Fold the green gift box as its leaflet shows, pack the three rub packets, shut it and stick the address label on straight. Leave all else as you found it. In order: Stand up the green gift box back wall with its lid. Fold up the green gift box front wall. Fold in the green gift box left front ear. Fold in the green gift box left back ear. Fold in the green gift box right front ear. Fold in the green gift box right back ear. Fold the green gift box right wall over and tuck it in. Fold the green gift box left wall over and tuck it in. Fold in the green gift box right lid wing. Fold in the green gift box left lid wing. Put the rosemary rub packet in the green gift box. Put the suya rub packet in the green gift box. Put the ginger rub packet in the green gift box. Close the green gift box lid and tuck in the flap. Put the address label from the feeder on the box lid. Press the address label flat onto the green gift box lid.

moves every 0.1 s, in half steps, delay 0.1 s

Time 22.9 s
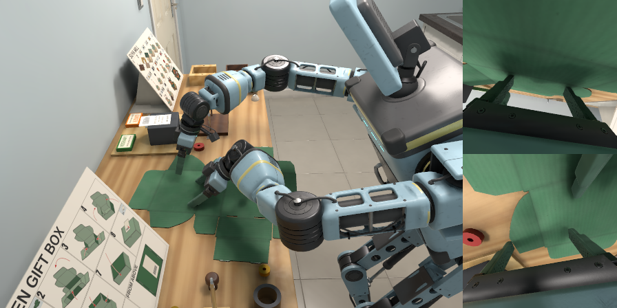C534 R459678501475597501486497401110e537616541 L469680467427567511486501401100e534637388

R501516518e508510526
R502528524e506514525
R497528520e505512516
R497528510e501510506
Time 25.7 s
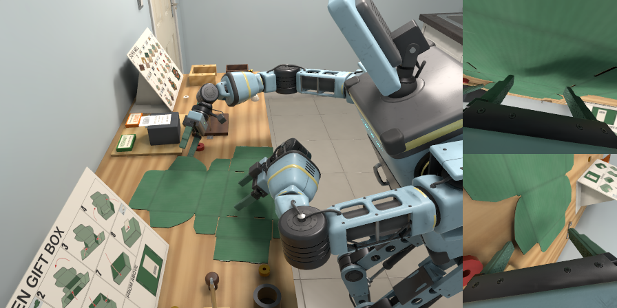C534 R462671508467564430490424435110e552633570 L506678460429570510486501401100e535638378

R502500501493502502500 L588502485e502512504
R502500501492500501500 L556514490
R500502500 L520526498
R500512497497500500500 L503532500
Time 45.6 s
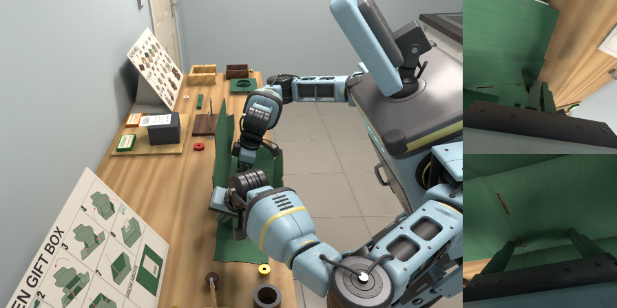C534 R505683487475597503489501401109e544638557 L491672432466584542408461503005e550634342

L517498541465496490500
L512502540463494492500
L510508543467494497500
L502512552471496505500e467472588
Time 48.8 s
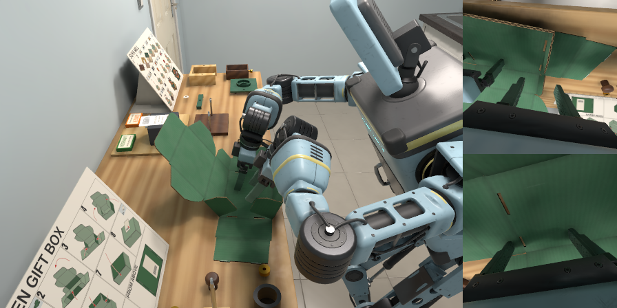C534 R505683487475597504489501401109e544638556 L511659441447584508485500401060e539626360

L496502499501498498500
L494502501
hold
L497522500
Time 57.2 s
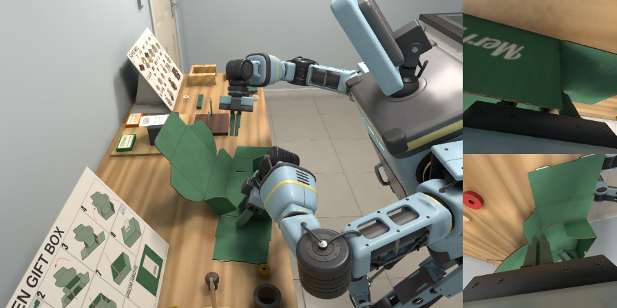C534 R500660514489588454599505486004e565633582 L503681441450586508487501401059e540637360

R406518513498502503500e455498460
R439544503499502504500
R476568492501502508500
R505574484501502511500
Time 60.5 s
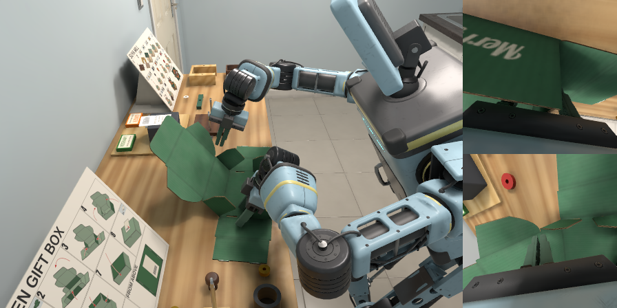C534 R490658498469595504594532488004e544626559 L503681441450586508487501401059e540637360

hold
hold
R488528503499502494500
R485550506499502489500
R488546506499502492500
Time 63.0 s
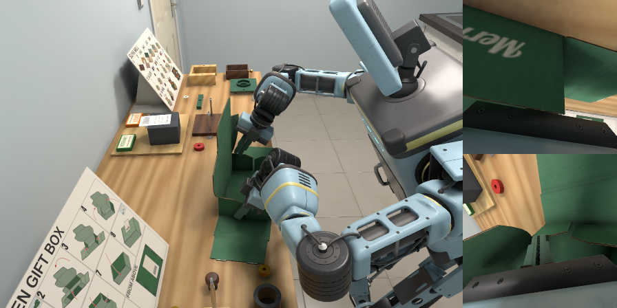C534 R505666497451587507586549488004e549631566 L501680441446584509486502401003e541638360

R509516540486522489500 L502550497496496489500
R511532534484526488500
R509536517485526486500
R505534494486528489500
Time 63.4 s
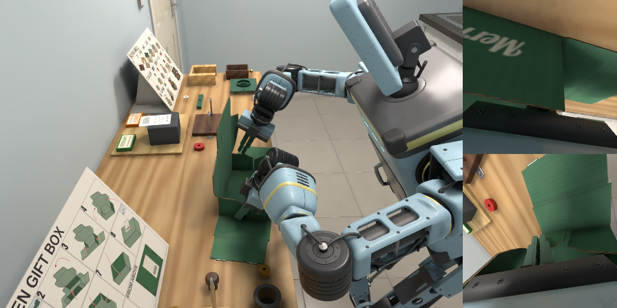C534 R508669503459591506586541470004e553633571 L502680441448585509486502401003e540638360

R501530473486528492500e486514482
R497520452488528499500
R490514434488526506500
R477516432489522514500 L501548498
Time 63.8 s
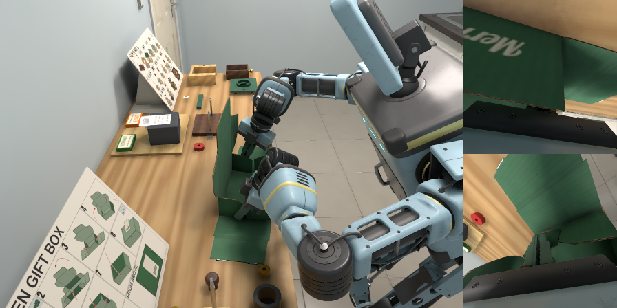C534 R509673496463593506578535448004e551637567 L502680441448585509486502401003e541638360

R467510451492522519500
R459508465491522521500
R452508473491520521500
R465506486495512514500
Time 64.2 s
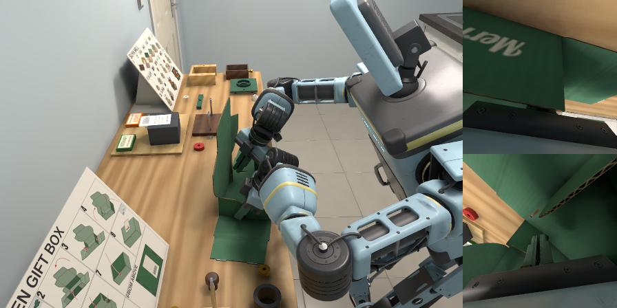C534 R502675486451587507562541434004e545641556 L502680441448585509486502401003e540638360

R482504494
R490504497499498502500
R492504497
hold
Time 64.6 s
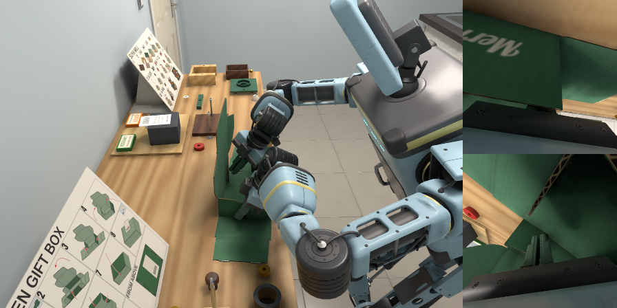C534 R500676485447584508558543431004e544642554 L502680441449586507488501401003e540638361

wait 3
R495500496498500499500
R511478496492508491500
R528450499485516483532e494462505
R539430515489514489500e499424524
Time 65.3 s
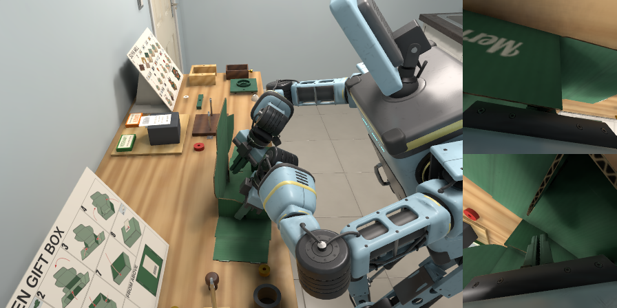C534 R501673485449586508557540428004e543641554 L502680441449586507488501401003e540638361

R538424532496510499540e511408544
R528448549498504503540e527436554
R511478561500500503538
R485496549
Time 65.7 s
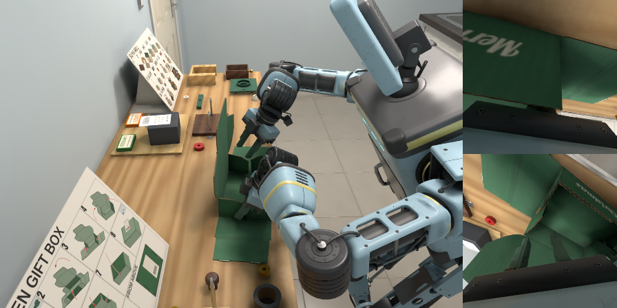C534 R510659491452587506551534421046e546626562 L502680441449586507488501401003e540638361

R464500527
R454502517
R460502519498502499500
R491502531493512492500
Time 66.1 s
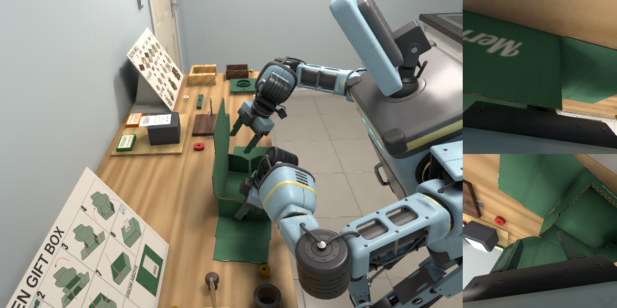C534 R505658498452587507552534422070e550626567 L502680441449586507488501401003e540638361

R528502542487522485500
R544502544485526481500
R541504542483526479500
R533508539483526479500
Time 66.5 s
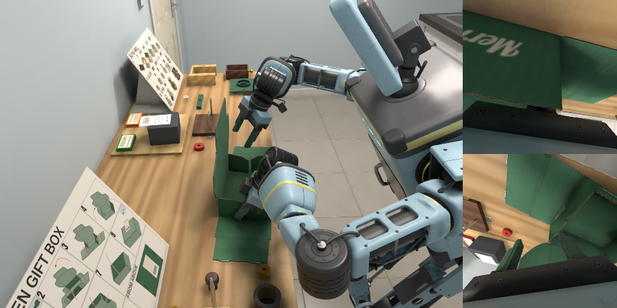C534 R509658507461592505543523413070e555626573 L502680441449586507488501401003e540638361

R527512536485526481500
R523514533486526482500e529498525
R520516530486526479500
R514520531486528479500
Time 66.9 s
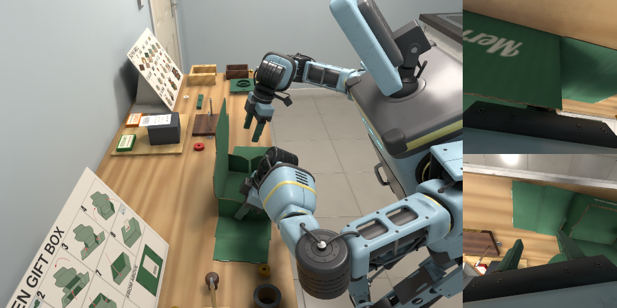C534 R517659515475597501527508404070e562627580 L502680441449586507488501401003e540638361

R511530531488528480500
R508542532489528481500
R505554532492528481500
R501566534493530479500
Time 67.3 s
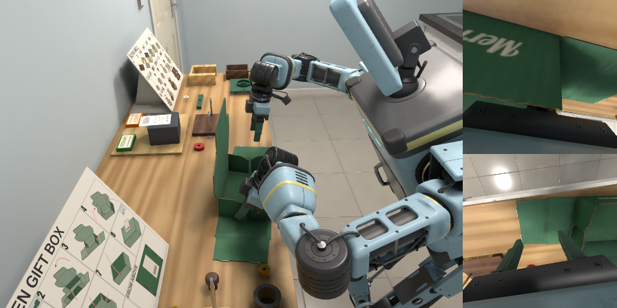C534 R521665521489599495505496400070e568629585 L502680441449586507488501401003e540638361

R500570530495528481500
R497562518496516489500
R495552506
R496546502
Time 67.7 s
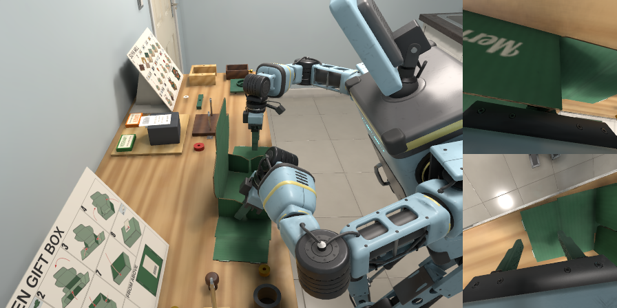C534 R522679527500600492486492401070e572634587 L502680441449586507488501401003e540638361

R496540499
R496528499
hold
hold
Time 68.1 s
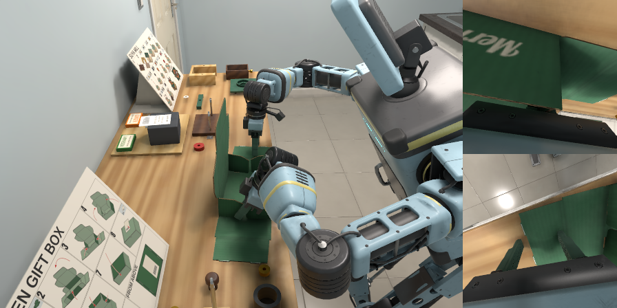C534 R522683528499600493486493401070e573636587 L502680441449586507488501401003e540638361

R489520491496498499500
R485514483e491498495
R482510474493496502500e489498494
R482508468
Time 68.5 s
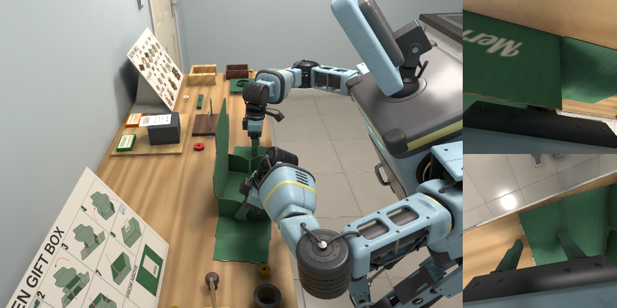C534 R522684527501600496485496401072e571636586 L502680441449586507488501401003e540638361

R487506475
R491504483493498502500
R491502485
R491498485
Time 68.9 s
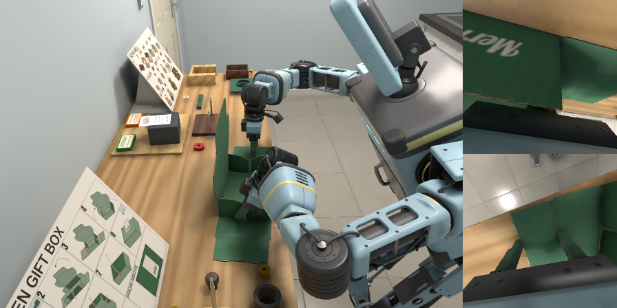C534 R520684524501600495486495401072e568636585 L502680441449586507488501401003e540638361

R491494485
R492488484
R492482484
R492480484
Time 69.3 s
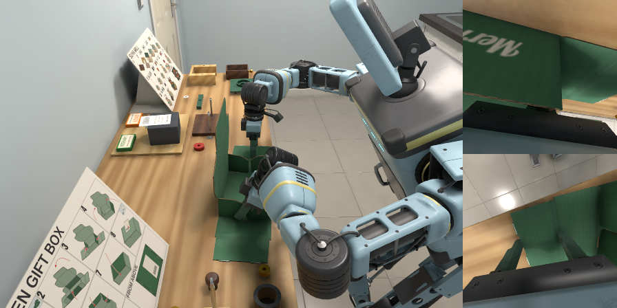C534 R520682524501600494486495401073e568635585 L502680441449586507488501401003e540638360

R493482482
R493486482
R494492485
hold
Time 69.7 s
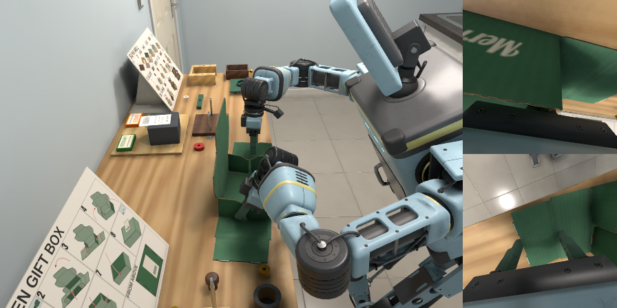C534 R520678524500600494487494401072e568634584 L502680441449586507488501401003e540638361

hold
hold
R494510501
R496518512
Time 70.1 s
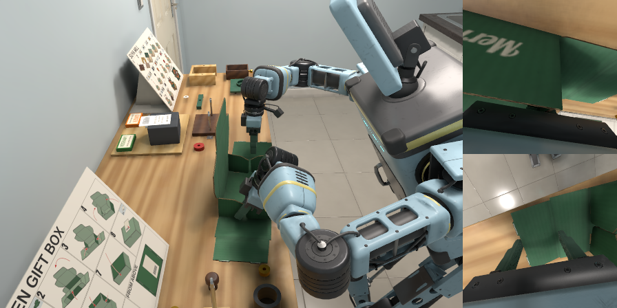C534 R520678523500600494487494401072e568634584 L502680441449586507488501401003e540638361

R496520515
R497522513
R497520508
R496518499
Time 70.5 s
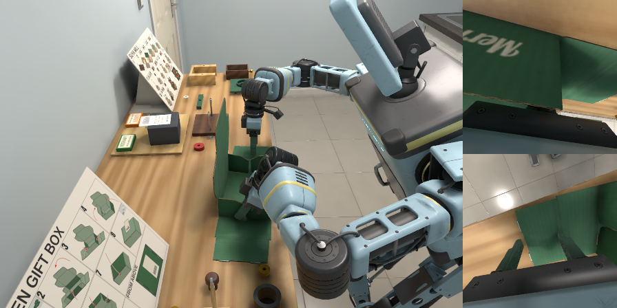C534 R520682526500600492487492401070e571635586 L502680441449586507488501401003e540638361

R494512485
R492506474497500500500
R492496474487500500500
R492486484478500503500
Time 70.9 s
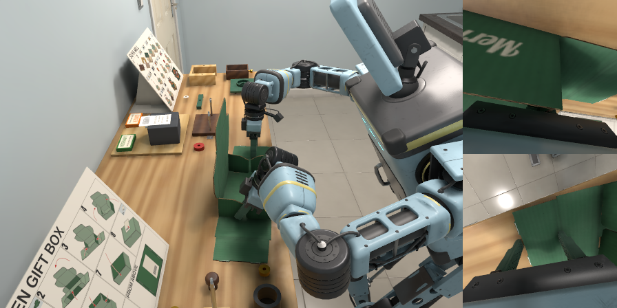C534 R520683524500600493487493401071e570636585 L502680441449586507488501401003e540638361

R494474485471498505500
R495468484469498504500
R493466479470500502500
R493470477472500504500
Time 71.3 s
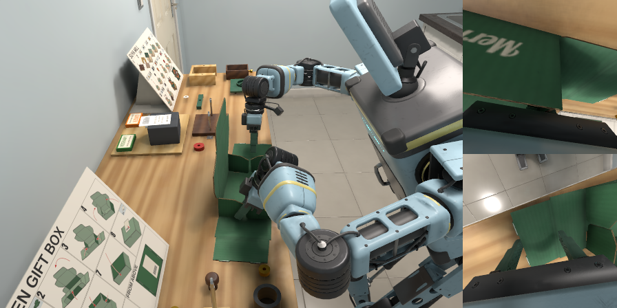C534 R520678524498597476487476404072e575635589 L502680441449586507488501401003e540638361

R494474472476498504500
R492476468480498502500
R490464454490500500500
R490452441501500498500e449488471
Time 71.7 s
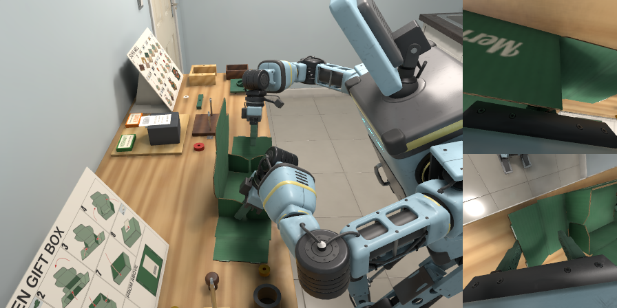C534 R519672520496592462488461408071e577634590 L502680441449586507488501401003e540638361

R489442436511500499500e434476461
R489440436517500498500
R490446434515500497500
R488452430514500498500
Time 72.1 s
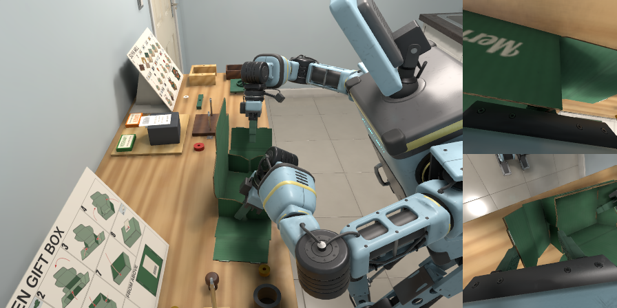C534 R518660507497595468488468406070e564630582 L502680441449586507488501401003e540638361

R486464426514500498500
R487468435512500497500
R495464494
R502460560503500500500
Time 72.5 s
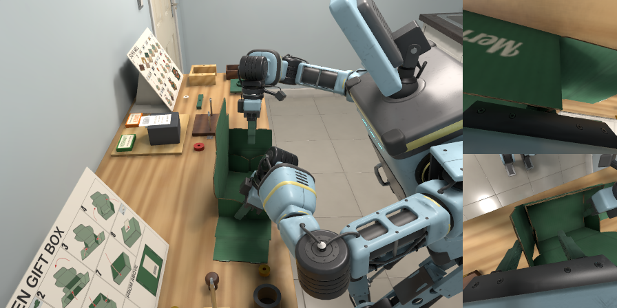C534 R516651492498598479487479403070e550624567 L502680441449586507488501401003e540638361

R506470596503500500500
R508490605507500498460e554490557
R503508601507500498460
R499520596506500499460
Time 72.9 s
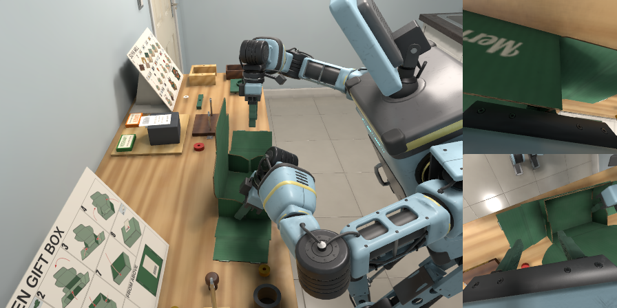C534 R518644509498598482487482403070e558621577 L502680441449586507488501401003e540638361

R497530592506500499460
R497536586506500499472
R497556566
R497578546
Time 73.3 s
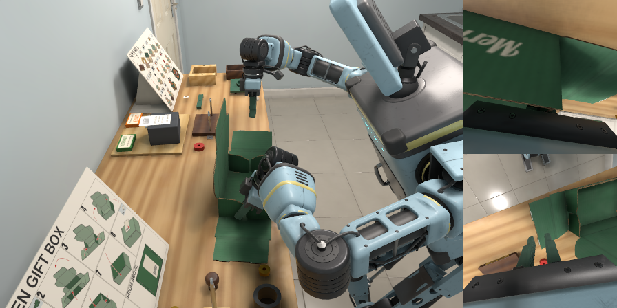C534 R519649530499599485487485402014e570624587 L502680441449586507488501401003e540638361

R496590525
R494588508e520518510
R494556501
hold
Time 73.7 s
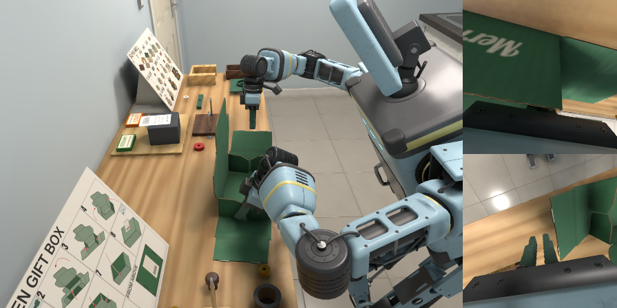C534 R520667536499599486487486402014e577629591 L502680441449586507488501401003e540638361

hold
hold
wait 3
R497500500
hold
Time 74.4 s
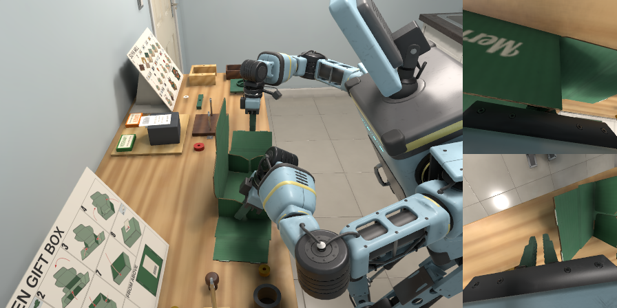C534 R520669536499599486487486402014e578629591 L502680441449586507488501401003e540638361

hold
hold
R494520475501500498500
R494530452502498497504
R493502444
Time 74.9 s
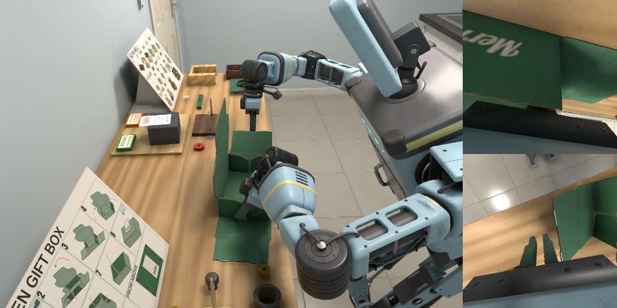C534 R520670534499599486487486402014e577630590 L502680441449586507488501401003e540638361

R490460444498500499509
R491448437
R490444441500500500521
R489448439
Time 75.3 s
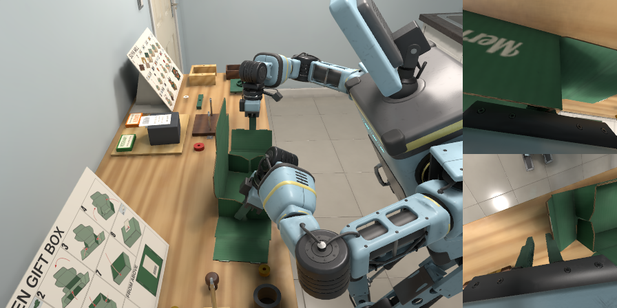C534 R519664523500599487487487402024e568629585 L502680441449586507488501401003e540638361

R487458432500500500522
R486474426
R486488423500500500513
R487510432500500510500e467496461
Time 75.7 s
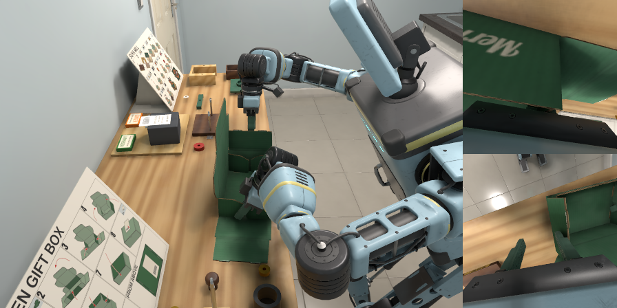C534 R517654508499599487488487402060e556626575 L502680441449586507488501401003e540638361

R487530445500502523506e485504481
R489544459498502529500
R489552466498502532496
R488556476504502531500
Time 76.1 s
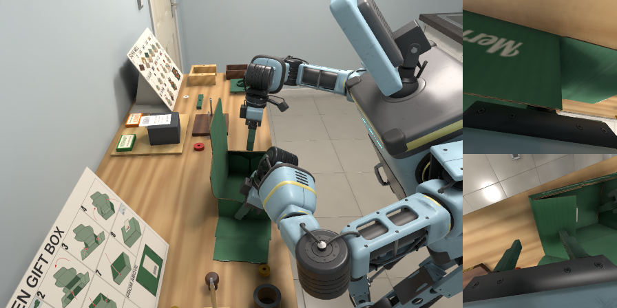C534 R515659496485598487488486402077e552627570 L502680441449586507488501401003e540638361

R489558484510502530486
R490552490515502527500
R492550497521504522483
R493554502522504517500
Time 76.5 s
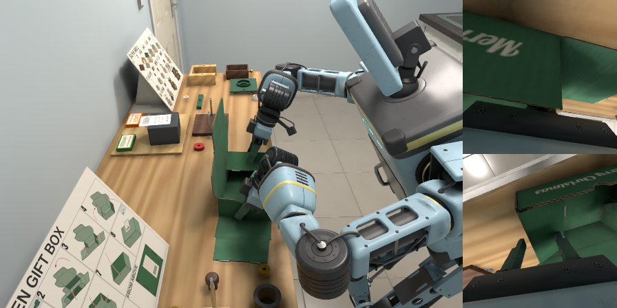C534 R514669492462592494489489401058e551632569 L502680441449586507488501401003e540638361

R491554511520504513493
R493540515512504507500
R497520518506502502470
R497506518e507492511
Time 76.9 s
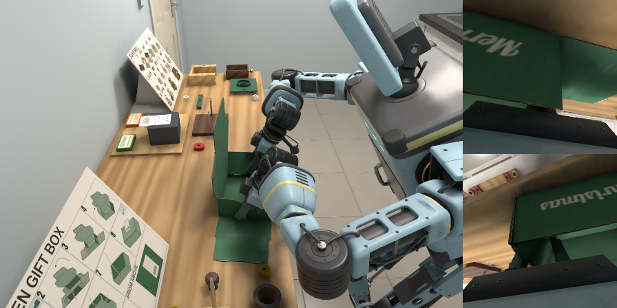C534 R513678493452587506488500401038e549636565 L502680441449586507488501401003e540638361

R496500512
hold
hold
R495508504
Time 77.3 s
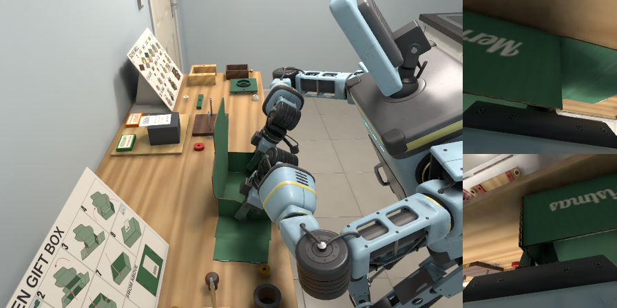C534 R514678495451587507487500401015e550635567 L502680441449586507488501401003e540638361

R496516502
R494524501
R494532501
R494534501
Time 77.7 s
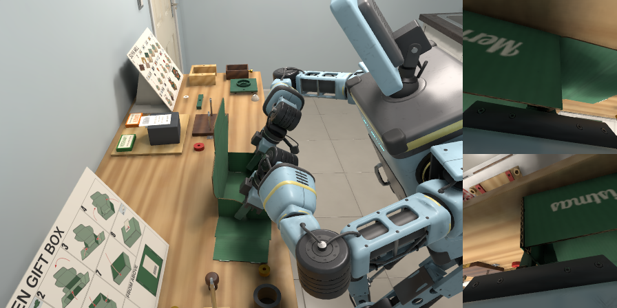C534 R514678495450587507487500401013e551636567 L502680441449586507488501401003e540638361

hold
hold
hold
hold
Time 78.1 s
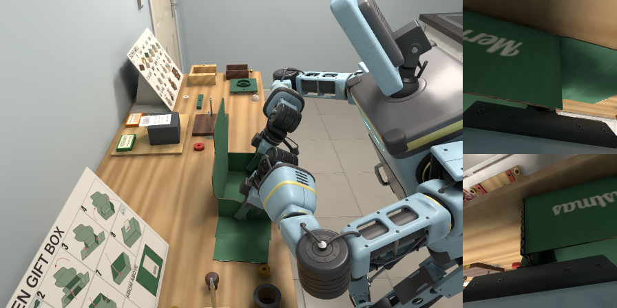C534 R514680495450586507487501401012e551636567 L502680441449586507488501401003e540638361

hold
hold
hold
hold
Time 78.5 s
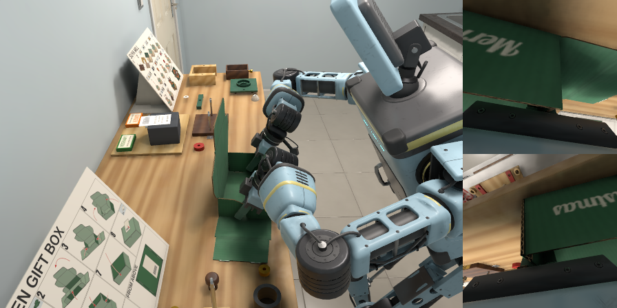C534 R514680495450587507487501401011e551637567 L502680441449586507488501401003e540638361

hold
hold
R495528496 L501520498499502494540
R495536496 L500496500499502492540
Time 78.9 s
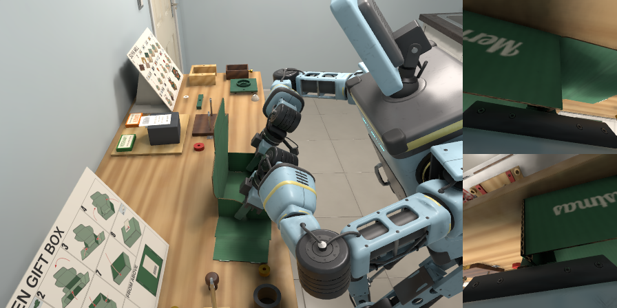C534 R514680496451587507487501401011e551637567 L502680441449586507488501401003e540638361

R494538498 L495478514498500480540e487474523
R494542498 L489466534497500475525e480466545
L493480561e479482562
R494540498 L493500578502500501500e480496571
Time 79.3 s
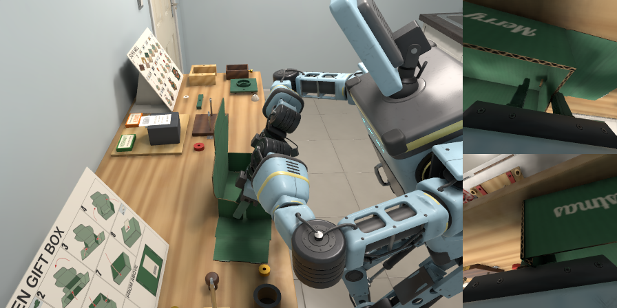C534 R514681496451587507487501401011e551637567 L502676445459591506488501401045e538634366

L471508576502500514500
L450506565504500518500
L461504538
hold
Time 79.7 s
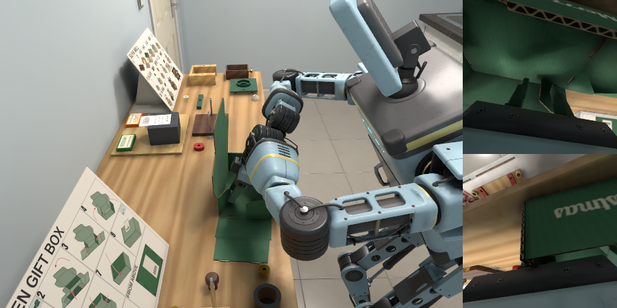C534 R514681496453588508486501401010e551637567 L496676460453588507488501401044e534633380

L490502500500502503500
hold
hold
R492540497
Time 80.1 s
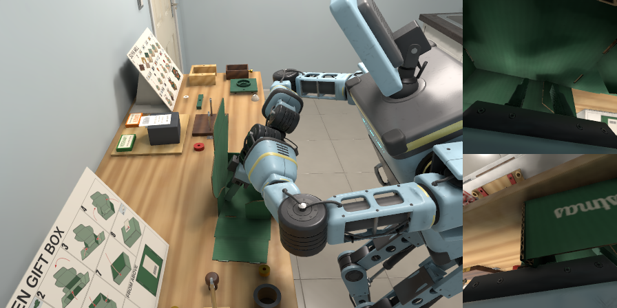C534 R514681496453588508486501401010e551637567 L495676462452587507487501401045e534634382

R492542497
R492544497
R492546497
hold
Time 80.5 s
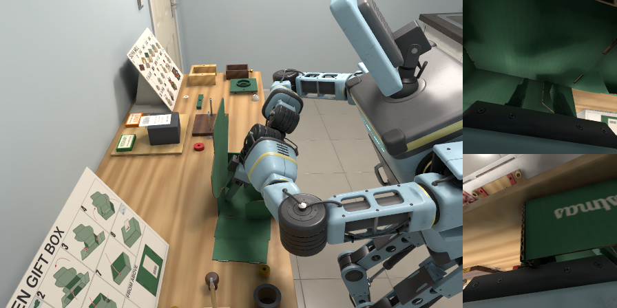C534 R514681496453588508486501401010e551637567 L495676462452587507487501401045e534633382

R492546497
hold
hold
hold
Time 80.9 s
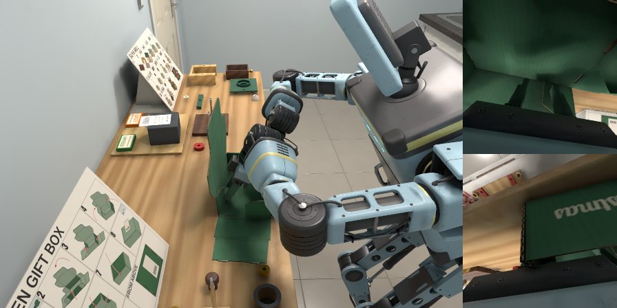C534 R514682496454588507486501401010e551637567 L495676462452587507487501401044e534634382

hold
R492546497
R491548498
hold
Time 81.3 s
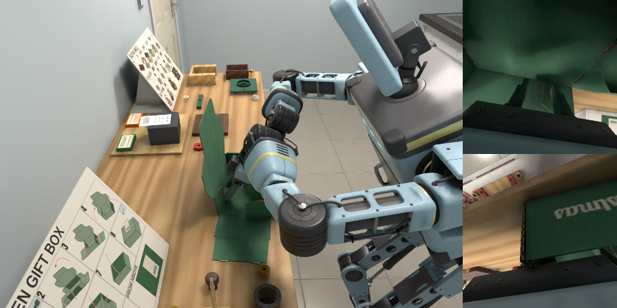C534 R514682495454588507486501401010e551638567 L495676462452587507487501401044e534634382

R491550498
hold
hold
hold
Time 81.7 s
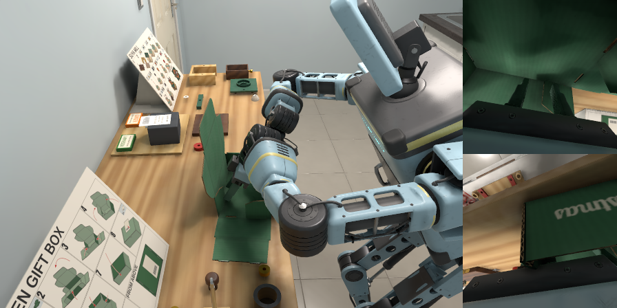C534 R514682495454588507486501401010e551638567 L495676462452587507487501401044e534634382

hold
hold
hold
hold
R491548498501498511500
